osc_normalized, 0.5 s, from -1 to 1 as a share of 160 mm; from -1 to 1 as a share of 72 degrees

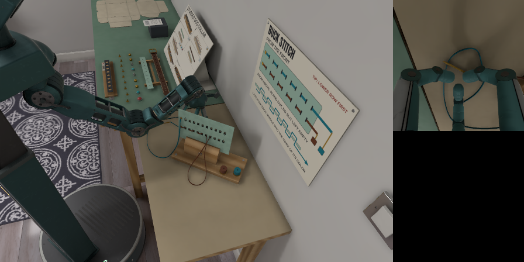R 530 -268 23, 0 0 -100, -95 -31 0, 16, tips 0 -16 137, 14 8 137, -14 8 136. Base. Camera -194 -753 889, 56 37 -74, 59 -81 4

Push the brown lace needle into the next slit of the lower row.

[-0.073, 0.014, 0.045, 0.000, 0.001, 0.314, 0.77, 0.000, 0.000, 0.000, 0.000, 0.000, 0.000, 0.000, 0.000, 0.000, 0.000, 0.000, 0.000]
